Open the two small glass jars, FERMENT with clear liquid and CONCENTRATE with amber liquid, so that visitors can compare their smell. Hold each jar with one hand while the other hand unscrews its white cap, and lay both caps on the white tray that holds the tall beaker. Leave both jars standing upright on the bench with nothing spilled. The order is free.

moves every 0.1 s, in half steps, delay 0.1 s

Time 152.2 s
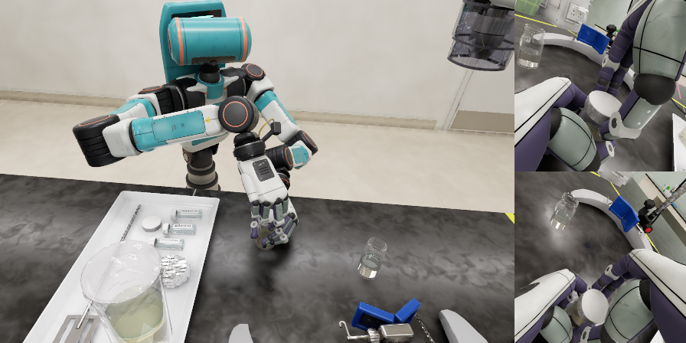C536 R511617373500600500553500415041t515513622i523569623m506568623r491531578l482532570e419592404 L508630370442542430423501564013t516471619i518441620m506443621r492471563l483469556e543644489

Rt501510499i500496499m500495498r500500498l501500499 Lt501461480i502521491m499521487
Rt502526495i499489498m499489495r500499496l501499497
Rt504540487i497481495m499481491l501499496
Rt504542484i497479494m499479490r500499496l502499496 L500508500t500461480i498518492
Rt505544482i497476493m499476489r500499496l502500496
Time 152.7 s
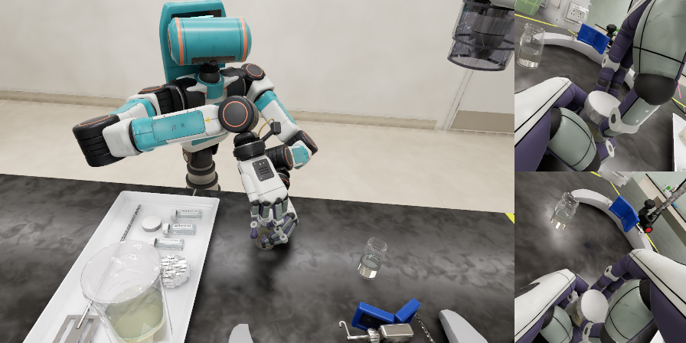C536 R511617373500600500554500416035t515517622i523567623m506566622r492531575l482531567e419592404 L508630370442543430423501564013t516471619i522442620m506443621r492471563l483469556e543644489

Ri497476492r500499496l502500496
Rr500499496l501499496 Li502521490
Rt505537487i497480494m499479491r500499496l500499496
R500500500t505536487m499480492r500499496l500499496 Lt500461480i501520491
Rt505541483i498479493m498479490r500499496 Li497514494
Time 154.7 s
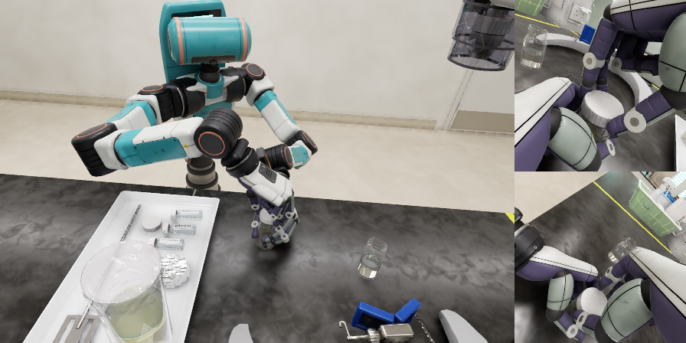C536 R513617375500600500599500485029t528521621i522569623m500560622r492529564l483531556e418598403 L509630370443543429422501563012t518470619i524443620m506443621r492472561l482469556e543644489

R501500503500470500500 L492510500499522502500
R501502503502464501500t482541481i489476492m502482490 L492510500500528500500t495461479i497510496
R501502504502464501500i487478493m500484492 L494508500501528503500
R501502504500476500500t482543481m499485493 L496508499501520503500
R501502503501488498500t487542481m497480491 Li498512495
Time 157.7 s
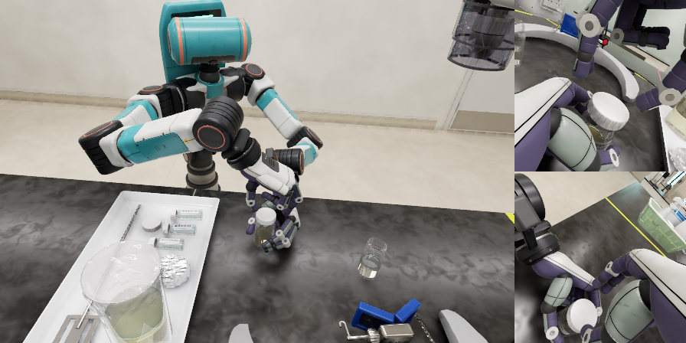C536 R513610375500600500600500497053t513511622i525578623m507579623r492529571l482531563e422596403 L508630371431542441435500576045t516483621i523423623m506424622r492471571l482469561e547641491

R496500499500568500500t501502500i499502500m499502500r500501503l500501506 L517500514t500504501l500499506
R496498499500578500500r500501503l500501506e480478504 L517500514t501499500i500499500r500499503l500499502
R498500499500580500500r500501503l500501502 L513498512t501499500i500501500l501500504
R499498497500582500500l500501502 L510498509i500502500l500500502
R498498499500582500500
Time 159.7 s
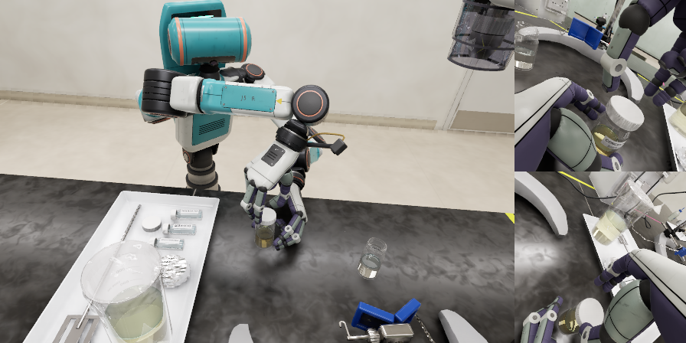C536 R511610373500600501424501435055t515513622i524582623m506583623r491531578l482532570e453570418 L512630374431542441435500576058t515489622i524416623m506416623r491469578l482468570e551642494

R497502503e497492503 L497500503t500497500i500505500m500504500
R495508509e491488503 L495500511500498500500t500493500i500508500m500507500
R494514513498500499500e487490500 L495498511t500490500i500510500m500510500
R495520511e490494499 Lt500490500i500511500m500511500
R496522507e494498498 Li500505500m500506500
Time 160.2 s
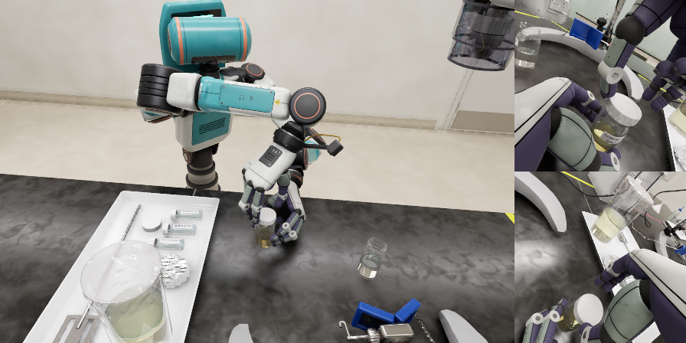C536 R509613375500600500424500436055t515513622i524582623m506583623r491531578l482532570e451567418 L511630376432542441435500576040t515481622i524426623m506426623r491469578l482468570e551643495

R497518503 L499500502t500506500i500501500m500501500
R497512501 Lt500497499i499502500m500504499r500500498l501500500
Lt500489497i499507499m500508497r500501496l501501497
Lt501482496i499509499m500510497l502501496
Lt501484496i499508498m500509497r500501496
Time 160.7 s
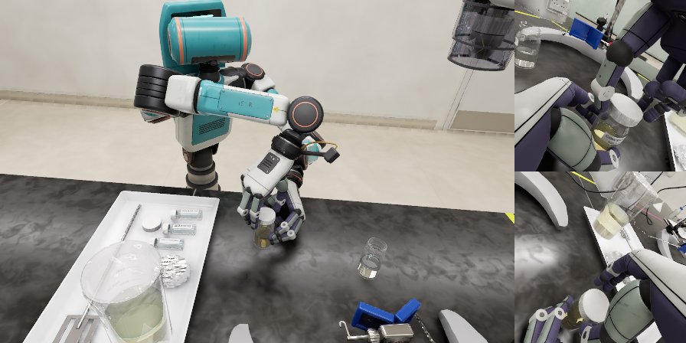C536 R509617375500600500424500436055t515513622i524582623m506583623r491531578l482532570e450568417 L511630376431542441435500576038t516482622i523429623m506428623r491469576l482469568e551643495

Rm500499500 Lt501481495i499512498m500512497r500501496l502500496
Rt500504500i500497500m500496500 Lt501481495m500513497r500501496l501501496
Rt500507500i500493500m500492500 Lr500501496
Rt500510500i500490500m500490500 Lt501480495i499510498r500501496l501501496
Rt500509500i500489500 Lt501479495m499511496r500501496
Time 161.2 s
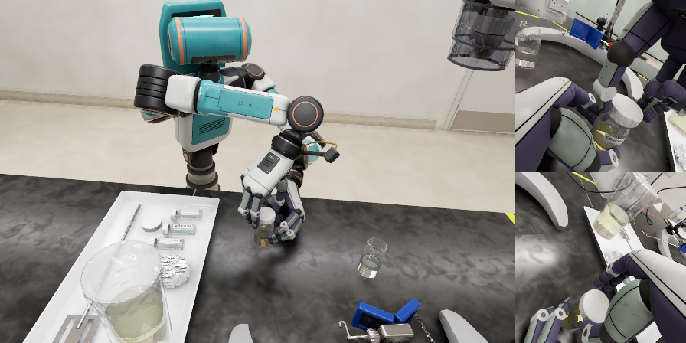C536 R509616375500600500424500436046t515517622i524577623m506577623r491531578l482532570e450568417 L511630376431542441435500576037t516482622i524431623m507430623r492471572l483470562e551643495

R499498502499500502500t500495500i500495500m500494500
Rt501496500i500499500m500499500 Lr500501496l500499498
Rt501505498i499497499m500496498r500500498l501500499
Rt501515496i499493498m500493497r500499496l501499496 Lt501479495r500500496
Rt501517496i499490498m500490497l502499496 Lr500500497l500499499
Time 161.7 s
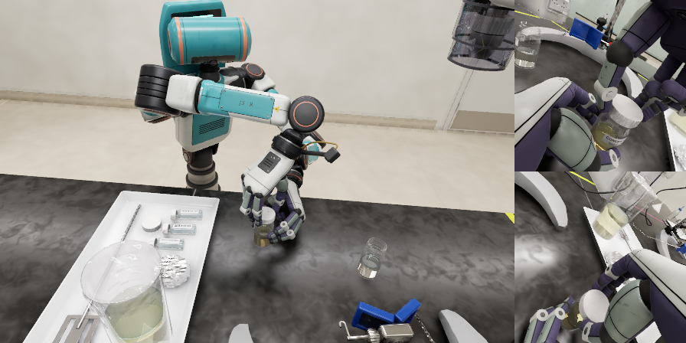C536 R509616375500600500424499436038t515518622i524570623m506571623r491531577l482532569e450568417 L511630376431542441435500576037t516483622i524431623m506430623r492472567l483470558e551643495

R500498500r500499496l502500496
R500498500500486500500t501515497m500490498r500499496l502500496
R500498500500466500500t501516497i499491499r500499496l501500496 Lm500510497r500499497
R500498500501442498500t501517496r500499496l501499496 L498500499500502500500
R501498498501418498500m499491497r500499496l500499496e421490486 L498498499500504500500
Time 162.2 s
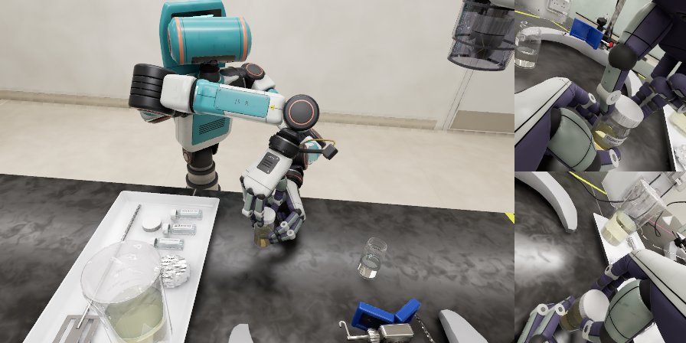C536 R509617375499600500436499423036t516518622i524569623m507570623r492530572l484531562e447567417 L511630376431542441435500576037t516483622i524431623m506431623r492471565l483469557e551643495

R501498498500404500500t500518496r500499496l500500496 L498498499500504500500
R502498501500400500500i499491498m499490497r500499496 L498498499500504500500
R502498501501400498500t500519496r500500496e409522482 L500498500500504500500
R502498501501402498500 L500500500500504500500
R502498501500402500500t500519495r500500497l501500499
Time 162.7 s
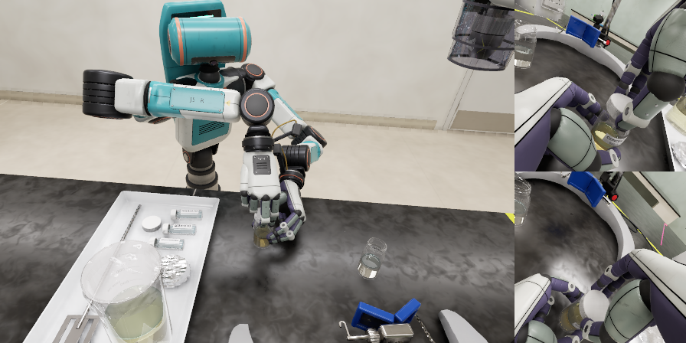C536 R510616375500600500521500402036t516518622i524568623m506569623r492529567l483531558e424569412 L511630376429542444438500578037t516483622i524431623m507430623r492471564l483469556e552642495

R502498501500400500500e441542486 L502498501500504500500
R500498500500404500500
R502498501501408498500r500500497
R502500501503408499500 L499500502500504500500
R500500500502408501500
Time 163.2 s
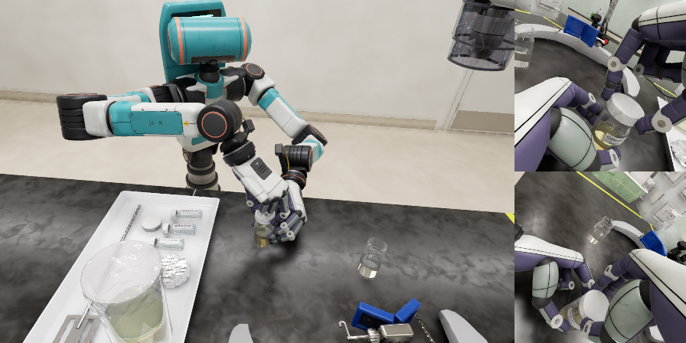C536 R510616375500600500594500465036t516518622i524568623m506569623r492528565l484531556e411583407 L511630376428543446440500580037t516482622i524431623m507430623r492471564l483469556e552641495

R502500501502406501500 L499500502498504499500
R501500503502402501500
R501500503502408501500 L500500500500504500500
R501500503503426499500
R501500503502450501500t498519495l500500501
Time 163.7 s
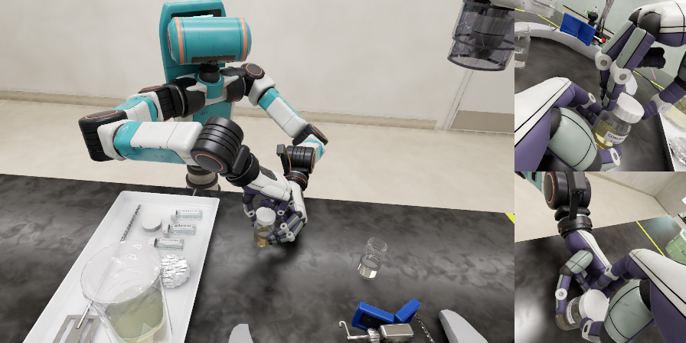C536 R511616375500600500592500540036t516518622i524568623m506569623r492528564l484531556e422589405 L511630375426542448442500582037t518482622i524430623m507430623r492471564l483469556e552640495

R501500503502476501500 Lt497480495
hold
R499500502
hold
Rt499511498i499494499m500494498r500500499
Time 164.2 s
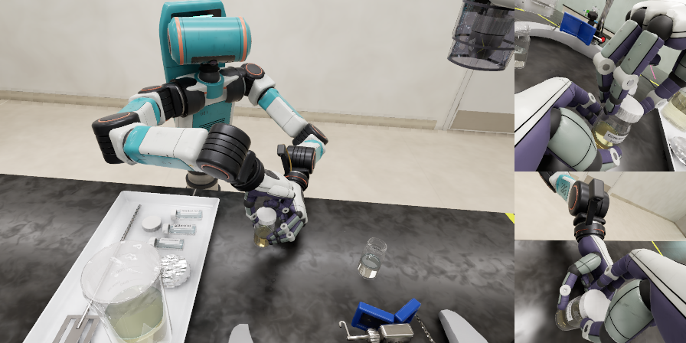C536 R511616375501600500584499554036t516518622i524568623m506569623r492528564l483531556e429590405 L511630376426542448442500582037t518482622i524430623m507430623r492471564l483469556e552640495

Rt500502500i500499500m500499500r500500499l500500501
Rt500499500i500501500m500501500r499500500l500500499 Lt496480495
Rr499500500l501500500
Rt499500500i500501500m500501500r500500499l501500500
Rt499499500i500501500m500501500r501500500
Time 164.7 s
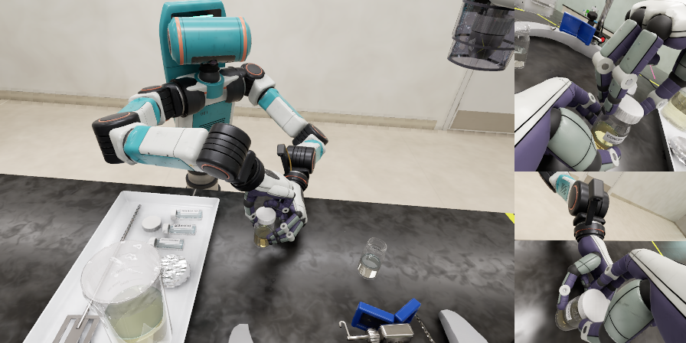C536 R511616375501600500584499554040t517516622i524571623m506571623r492528564l483531556e429590405 L511630376426542448442500582037t516482622i524430623m507430623r492471564l483469556e552640495

Rt499496500i500504500m500504500
Rt499493500i499511500m500510500r500501505l500499504
Rt499494500m500510500r499501506l499500508
Rt499498500
Rt499502500r499502508l499502509
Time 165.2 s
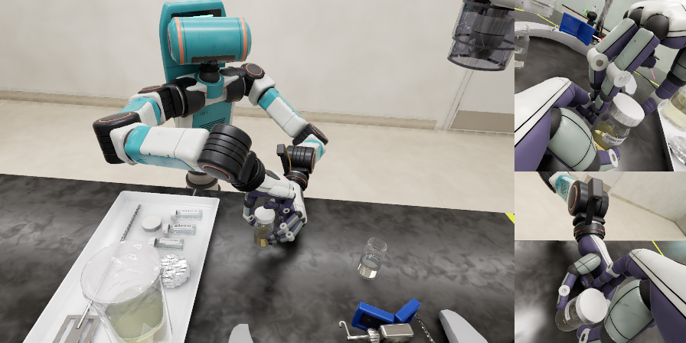C536 R511616376501600501584499554056t516509622i524581623m506580623r492529569l483530561e430590405 L511630376426543448442500582037t515482622i524431623m507430623r492471564l483469556e552640495

Rt500503500
Rt500503500r500502506
Rr500501503l500501502
R500498500499506502500l500501502
R500498500500526500500l500500503
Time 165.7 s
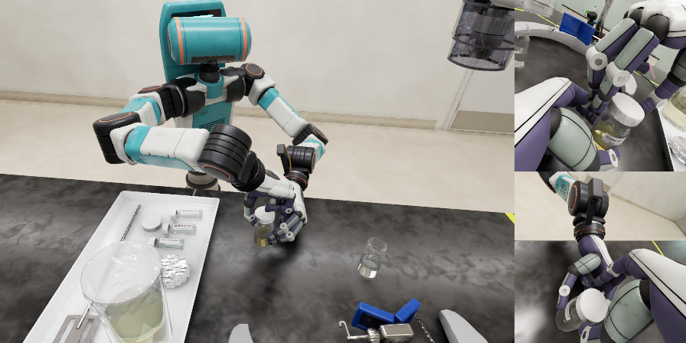C536 R511616376500600501585499553054t515513622i523582623m506582623r492531578l482532568e430590405 L511630376426543448442500582037t515482622i524431623m507430623r492471564l483469556e552640495

R500498500500550500500m501500500
R496498499500576500500l500500501e425482506 L499498502500498500500
R498498499498592499500l500500501
R498498499498596499500 L499498502500496500500t500480495
R500498500501596498500
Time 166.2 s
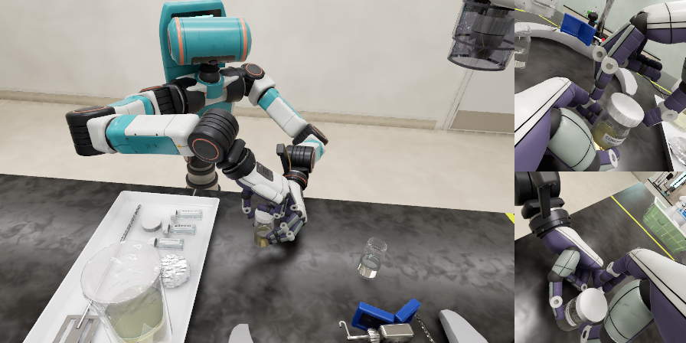C536 R510616375500600500600500493054t515513622i523582623m507582623r492531578l482532570e415587406 L511630376427543447441500581037t514482622i524431623m507430623r492471564l483469556e553641495

R500498500501594498500 L500500500498496499500
R500498500501594498500e507458513
R500498500500598500500 L497500501500498500500
R498498499500600500500 L497500501500498500500
R498498499500600500500e563458513 L497500501499496502500
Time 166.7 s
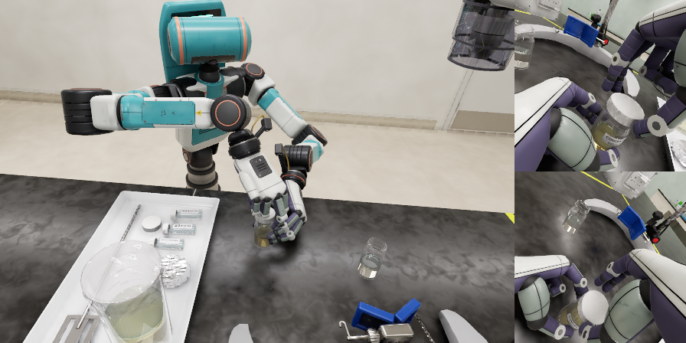C536 R510616375500600500548500413054t515513622i523582623m507582623r492531578l482532571e416576409 L511630376428543445439500579037t515482622i524431623m507430623r492471564l483469556e552641495

R498498499500600500500 Lt502480495
R497498501500600500500 L500498500500498500500
R497498501500600500500e595476519 L500498500500496500500
R497500501502600501500
R499498504502596501500 L499498502500498500500
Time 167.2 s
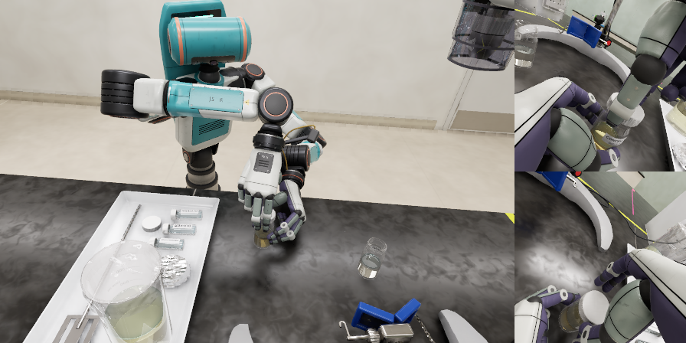C536 R510616375501600499467500406054t515513622i523582623m507582623r492531578l482532571e433569413 L511630376430542443437500577037t515482622i524431623m507430623r492471564l483469556e551642495

R499500504501578503500e579498522 L497500501500498500500
R499500504499554502500e553488525
R499496504500528500500 L499498502
hold
hold
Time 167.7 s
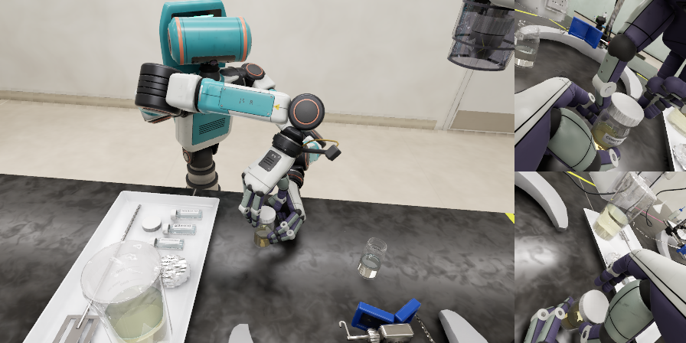C536 R509615375500600500424500436054t515513622i523582623m507582623r492531578l482532571e450567418 L511630376430542442436500577037t516482622i524431623m507430623r492471564l483469556e551643495

hold
R498500506t500502500i500499500m500497500
R496500507t500505500i500495500m500493500
Rt500509500i500492500m500490500
R499498502500496500500t500510500i500490500m500494500
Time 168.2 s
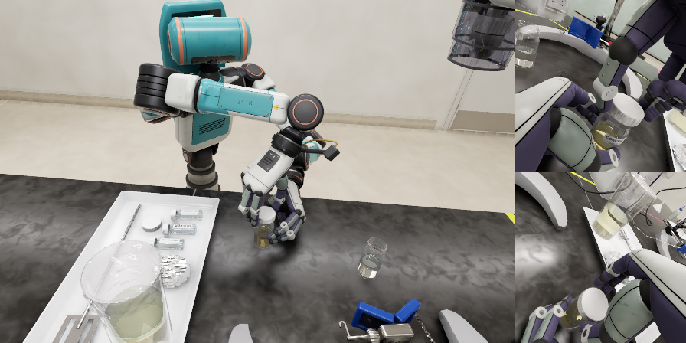C536 R509616376500600500424500435044t515518622i523578623m507576623r492531578l482532571e450567417 L511630376430542442436500577037t516482622i524431623m507430623r492471564l483469556e551643495

R500498500500478500500i500495500m500494500
R500498500500458500500t500494500i500497500m500498500
R500498500500432500500t500501498i500496499m500495498r500500498l501500499e438488489
R501498498500410500500t500510497i499492499m499493497r500499496l501499497 L500498500500502500500
R498498499500402500500t501518495i499490498m499490496l502499496e403504482 L498500499500504500500
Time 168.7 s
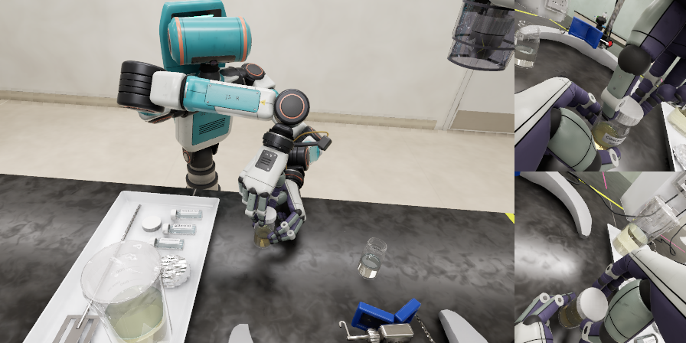C536 R509616376500600500464500407038t516518622i523572623m506570622r492531577l482532569e437566415 L511630376430542442436499577037t516482622i524431623m507430623r492471564l483469556e551642495

R500498500501402498500t501517496r500499496l502499496 L498500499
R502498501501400498500t501518496i499488498m500490498r500499496l502500496e411526483 L499500502500502500500
R502498501500400500500t500518496r500499496l501499496 L500500500501504498500
R500498500500402500500r500499496l501499496
R500498500501402498500r500499496l501499496 L500500500500502500500
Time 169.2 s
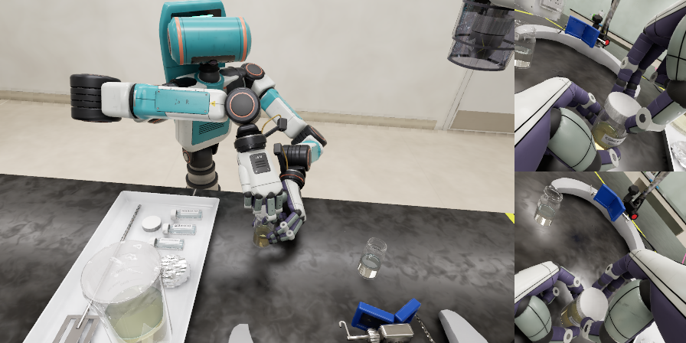C536 R510615376500600500546500411036t516519622i523571623m506569623r492530572l483530563e418571411 L511630376429543444438500579037t516482622i524431623m507430623r492471564l483469556e552642495

R500498500501402498500r500499496l501500497e462544488 L500500500
R502498501500404500500r500499496l501500498 L502500501500504500500
R502498501500406500500r500499496l500501498e510550482
R501498503500406500500 L500500500
R499498502500402500500r500500496l500501499 L498500499500504500500
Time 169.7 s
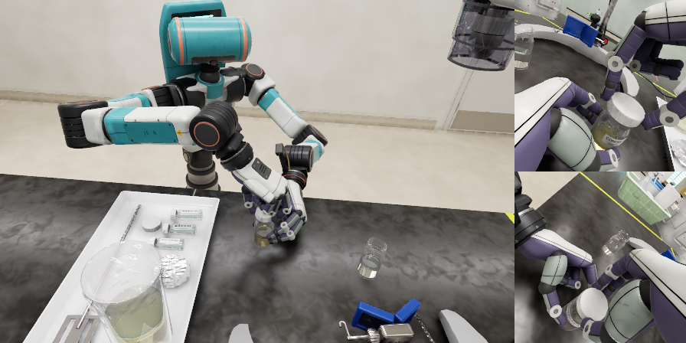C536 R510615375500600501598500481036t515519622i523571623m506569623r492528567l483530559e411584407 L511630376428542445440500580037t515482622i524431623m507430623r492471564l483469556e552641495

R501498504500402500500 Lt502479495i499508499m499511497
R503498503501416498500
R499500502499438497500e559502497 L500498500500502500500
R499496502498464499500i499490498r500500497l501500500
R499492502
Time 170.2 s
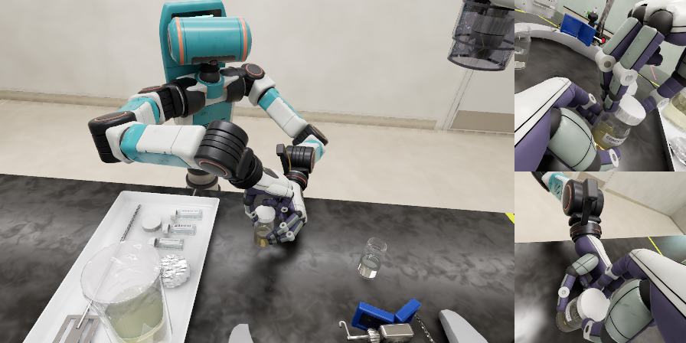C536 R510615376501600501585499552036t514519622i524570623m506569623r492528565l483531557e427590405 L511630376427543447442500581037t516482622i524431623m506430623r492471564l483469556e552641495

R499488502
R499484502
R500488500
hold
R498498499
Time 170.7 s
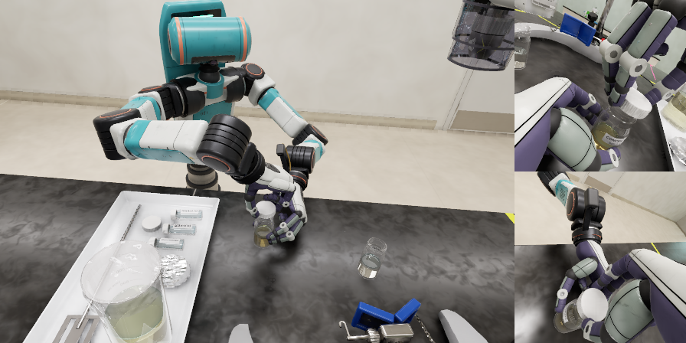C536 R510612376500600500584500554036t514519622i524570623m506569623r493528564l483531557e430588405 L511630376426543447442500581037t516482622i524431623m506430623r492471564l483469556e552641495

hold
hold
R490486499500498500500
R478472495t503519495m500490496
R457470489500496500500
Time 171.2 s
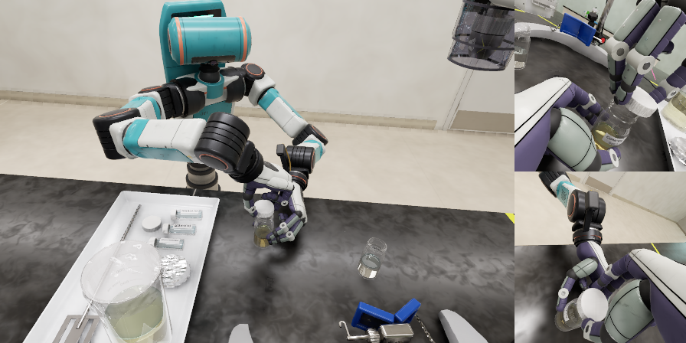C536 R509610376500600500584500555036t514519622i524570623m506569623r493528564l483531557e430588405 L511630376426543447442500581037t516482622i524431623m506430623r492471564l483469556e552641495

R433478481
R416490474500496500500e453498498
R406500473500494500500e446504498
R406504473500494500500e445506502
R404508472499494502500
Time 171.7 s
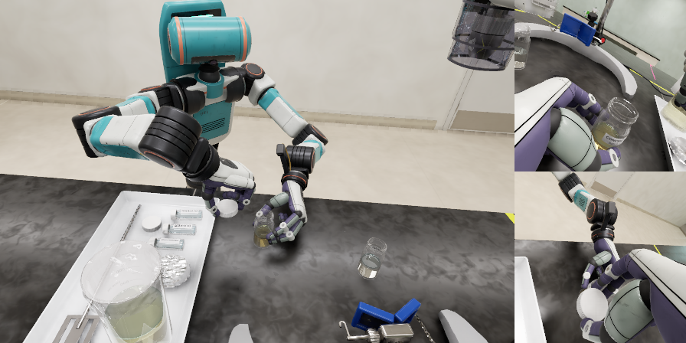C536 R488607369500600500581500558036t516519622i524570623m506568623r493528564l483531557e419587405 L511630376426543447442500581037t516482622i524431623m506430623r492471564l483469556e552640495

R404510472499494502500
R406512473
R406514473500496500500
R406516473500494500500
R408520474e470506503
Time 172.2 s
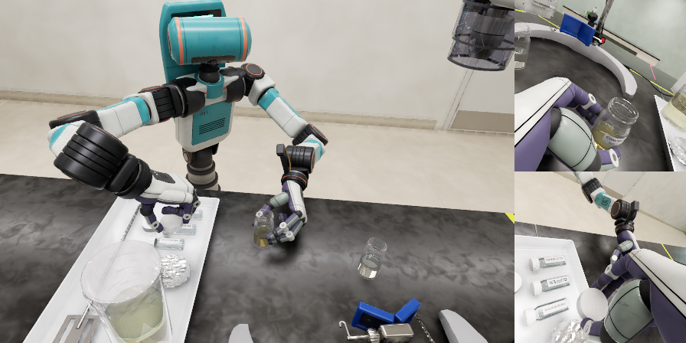C536 R462611361501600500578500562036t516519622i524570623m506568623r493528564l483531557e406591406 L511630376426543447442500581037t516482622i524431623m506430623r492471564l483469556e552641495

R410526474499496502500e471504506
R427540479499496502500
R452558487499496502500
R475558492500496500500
R490544497500496500500
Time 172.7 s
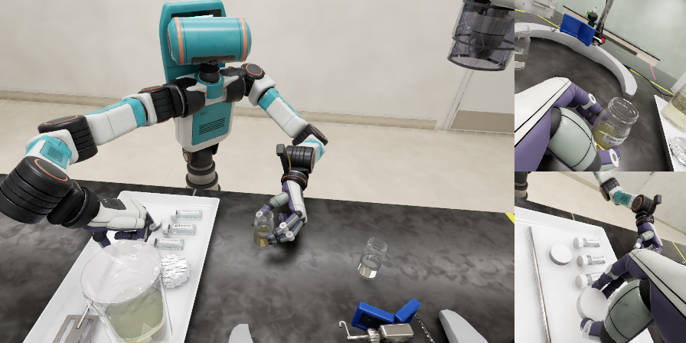C536 R443622356500600500576500565036t516519622i524570623m506568623r493528564l483531557e398595407 L511630376426543447442500581037t516482622i524431623m506430623r492471564l483469556e552641495

R499524502t501519495m500492497
R501508503
hold
hold
R500500500 Lt501487497i500506499m500507498r500500499
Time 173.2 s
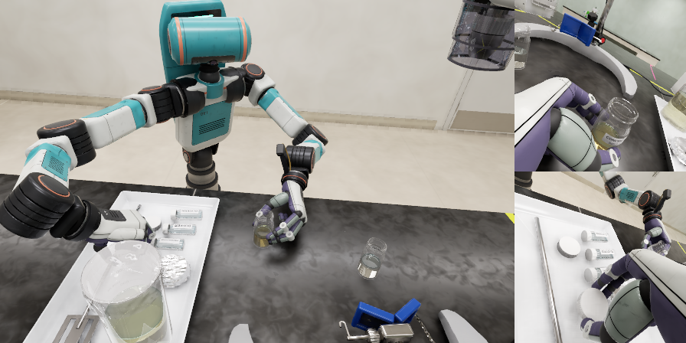C536 R443627356500600500575500566036t515519622i524570623m506568623r493528564l483531557e396598408 L511630376426543447442500581037t516482622i524431623m506430623r492471564l483469556e552641495

R502504501 Lt500498500i500501500m500501500r500500499
R504508501 Lt500501500i500499500m500499500r499500500l499500500
R504510501 Lr499500500l500500499
R502510501 Lt500500499i500499500m500499500r500500499l501500500
R502508501 Lt500501500i500499500m500499500r501500500l501500500
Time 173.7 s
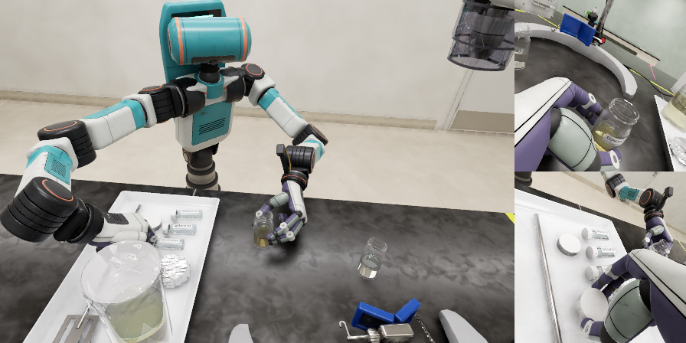C536 R443629356500600500575500566036t515519622i524570623m506568623r493528564l483531557e396598407 L511630376426543447442500581041t516485622i524429623m506429624r491471564l482469556e552641495

R502508501 Lt500504500i500496500m500496500
R502508501 Lt500507500i500490500m500490499r500499506l499499504
R500510500 Lt500508500i500488500m500488500r499499507l500500507
R500510500 Lt499508500i500488500m500488500r499499509l500500508
R499508502 Lt499504500m500493500r499498508l500500510
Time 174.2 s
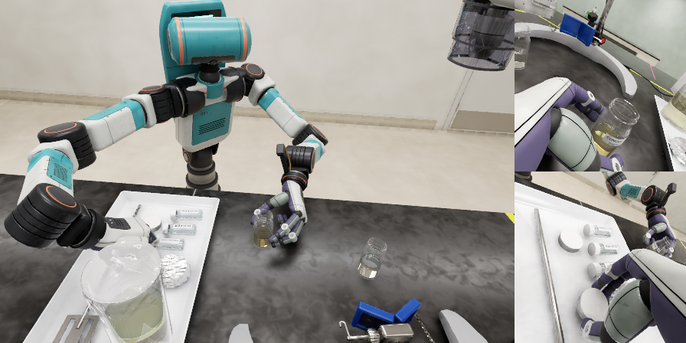C536 R444632356500600500575500566036t515519622i524570623m506568623r493528564l483531557e396600407 L511630376426543447442500581062t516493622i524417623m506416623r492470571l482469562e552641495

R499508502 Lt499500500r500499506l500500506
R500510500 Lt500498500r500499503l500500505
R500510500 Lt500497500r500500502l500499502
R500508500 Ll500499502
R500498500 Ll500499502
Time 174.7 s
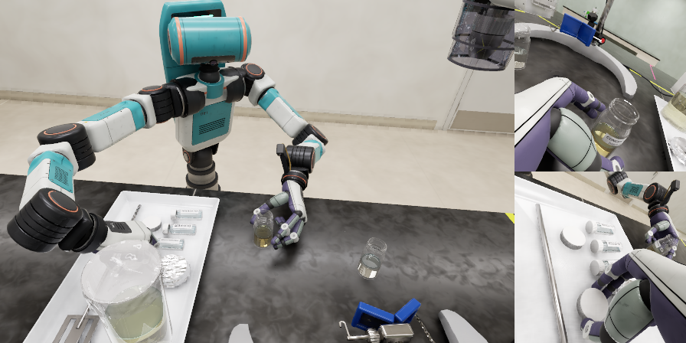C536 R444634356500600499575500566036t515518621i524570623m506568622r493528564l483531557e395601407 L511629376426542447442500581064t515492622i524413623m506413623r491469578l482468569e552641495

hold
hold
hold
hold
hold
Rt501511498i499494499m500495499r500500499 L508496507
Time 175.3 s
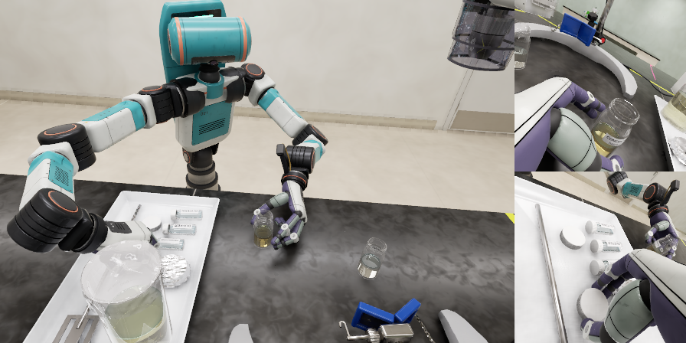C536 R444634355500600500575500566036t515519621i524570623m506568622r493528564l483531557e396601407 L511630376426543447442500581064t515492622i524413623m506413623r491469579l482468570e552641495

R499498502t500501500i500499500m500499500r500500499l500500501 L519494514
Rt500499500i500501500m500501500r499500500l499500500 L527490521
Rr499500500l501500500 L532488525
Rt500500499i500501500m500501500r500500499l501500500 L537482528
R500494500t500499500i500501500m500501500r501500500l501500500 L542474532
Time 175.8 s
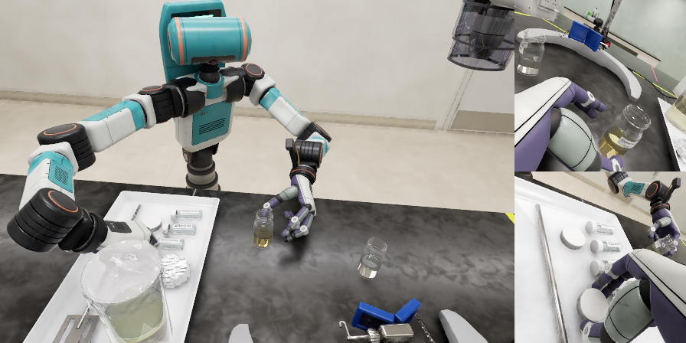C536 R444634356500600500575500566039t515517622i524572623m506570623r492528564l483531556e396601407 L518628380427543447442500581064t515492622i524413623m506413623r491469579l482468570e556641499

R499478502t500496500i500505500m500505500 L544464533
R499460502t500494501i500509500m500511500r500500504l500499505 L542460532
R499440502t500496500i500507500m500509500r499502509l499500508 L537454528
R500424500t500500501l499500507 L530456524e524472516
R500422500t500503500r499501505l499502509 L522464517
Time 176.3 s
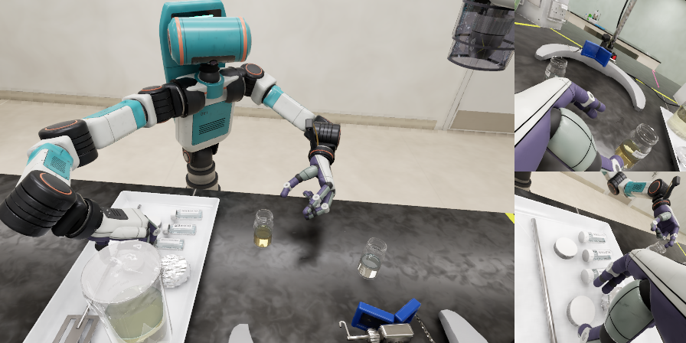C536 R444621356500600500575500566054t515511622i524580623m506580623r492530572l482530563e399596407 L529616389426543447442500581064t515492622i524413623m506413623r491469579l482468570e565635506

R502430501r499502505l500502507e529444503 L517472512
R502438501r499501503l500501503e524432510 L512476508
R497448501500500500500r500501503l500501502e525438508 L508482509
R499462502l500501502e522454509 L505490506
R500470500e522460509 L504494501
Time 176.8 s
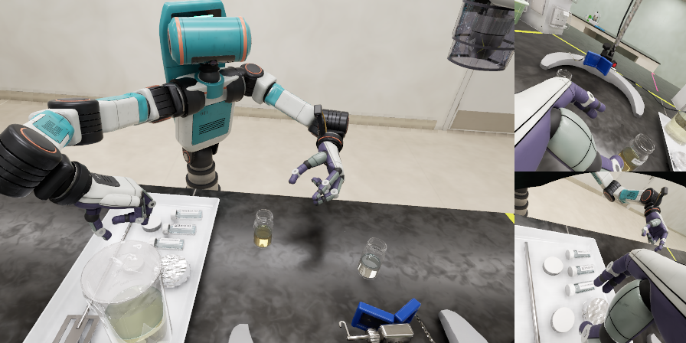C536 R444606356500600500575500566051t515515622i524580623m506580623r492531577l482532569e406581409 L533611391426542447442500581064t515492622i524413623m506413623r491469579l482468570e567632508

R499472502e526456510 L503492503
R499468502e532456512 L503492505
R497470503e526464510
R497484503
L500502500
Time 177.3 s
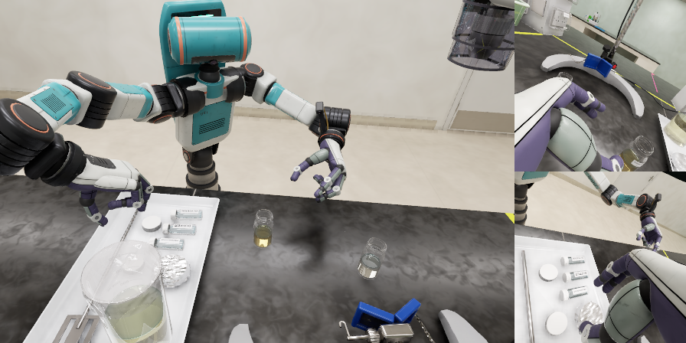C536 R444599356500600500575500566051t515515622i524580623m506580623r492531578l482532570e412572411 L533609392426542447442500581064t515492622i524413623m506413623r491469579l482468570e567631508

hold
hold
hold
hold
hold
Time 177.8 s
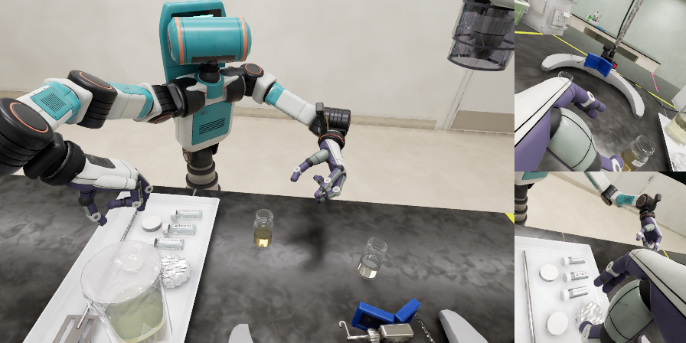C536 R444599356500600500575500566051t515515622i524580623m506580623r492531578l482532570e412572411 L533610392426542447442500581064t515492622i524413623m506413623r491469579l482468570e567631508

hold
hold
hold
hold
hold
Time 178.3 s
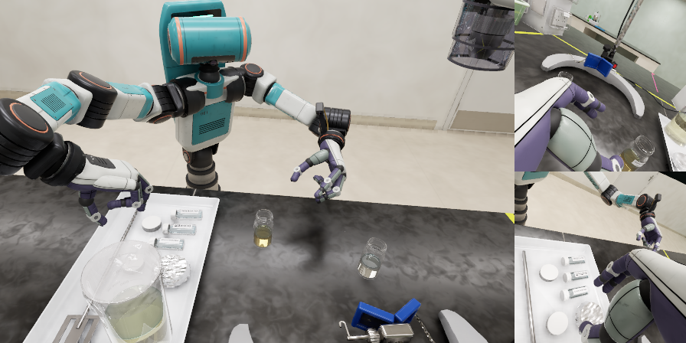C536 R444599356500600500575500566051t515515622i524580623m506580623r492531578l482532570e412572411 L533610392426542447442500581064t515492622i524413623m506413623r491469579l482468570e567631508

done
